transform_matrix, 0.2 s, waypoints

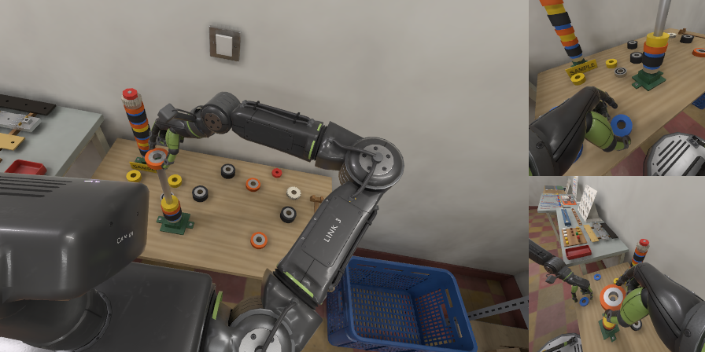R 393 64 347, -35 36 -87, 71 71 0, 33, tips 14 14 124, 15 77 125, 6 45 62, -10 43 56, -22 42 51. L 316 236 33, -13 -48 -87, -96 26 0, 40, tips 15 -9 124, 15 -85 126, 6 -43 74, -10 -40 66, -21 -39 59. Base. Camera -17 -174 868, 61 -3 -79, 11 -99 13
right matrix: -0.613 0.707 -0.352 0.393 0.610 0.707 0.357 0.064 0.501 0.004 -0.865 0.347; gripper: 0.033; thumb: 0.014 0.014 0.124; index: 0.015 0.077 0.125; middle: 0.006 0.045 0.062; ring: -0.010 0.043 0.056; little: -0.022 0.042 0.051
left matrix: -0.228 -0.964 -0.135 0.316 -0.835 0.265 -0.483 0.236 0.501 0.002 -0.865 0.033; gripper: 0.040; thumb: 0.015 -0.009 0.124; index: 0.015 -0.085 0.126; middle: 0.006 -0.043 0.074; ring: -0.010 -0.040 0.066; little: -0.021 -0.039 0.059
base: 0.000 0.000 0.000

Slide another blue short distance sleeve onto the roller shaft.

right matrix: -0.629 0.688 -0.363 0.394 0.595 0.726 0.346 0.064 0.501 0.002 -0.865 0.325; gripper: 0.017; thumb: 0.016 0.029 0.122; index: 0.017 0.062 0.123; middle: 0.006 0.044 0.063; ring: -0.010 0.044 0.055
left matrix: -0.228 -0.964 -0.134 0.316 -0.835 0.264 -0.482 0.236 0.500 0.002 -0.866 0.017; gripper: 0.035; thumb: 0.015 -0.013 0.124; index: 0.015 -0.082 0.126
